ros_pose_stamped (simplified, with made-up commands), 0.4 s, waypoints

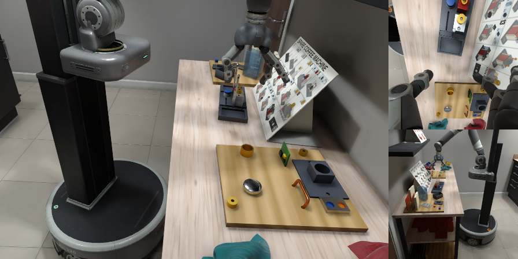R 549 80 991, 3 2 -100, 93 36 3, 95, tips 0 -60 176, 30 125 157, 0 58 178, -30 124 157. Base. Camera 643 -781 1329, -24 80 -55, 94 34 8
pose: {position: {x: 0.5492, y: 0.0797, z: 0.9906}, orientation: {x: 0.567, y: 0.823, z: 0.014, w: 0.006}}
gripper: {position: 0.0946}
thumb: {thumb_x: 0.0000, thumb_y: -0.0597, thumb_z: 0.1762}
index: {index_x: 0.0303, index_y: 0.1245, index_z: 0.1569}
middle: {middle_x: 0.0000, middle_y: 0.0582, middle_z: 0.1778}
ring: {ring_x: -0.0303, ring_y: 0.1242, ring_z: 0.1570}
base: {forward: 0.0000, left: 0.0000, turn_left: 0.000}

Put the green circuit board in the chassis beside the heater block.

pose: {position: {x: 0.6086, y: 0.0260, z: 0.9854}, orientation: {x: 0.762, y: 0.646, z: 0.043, w: -0.015}}
gripper: {position: 0.0951}
thumb: {thumb_x: 0.0000, thumb_y: -0.0602, thumb_z: 0.1762}
index: {index_x: 0.0303, index_y: 0.1243, index_z: 0.1571}
middle: {middle_x: 0.0000, middle_y: 0.0578, middle_z: 0.1786}
base: {forward: 0.0000, left: 0.0000, turn_left: -0.001}
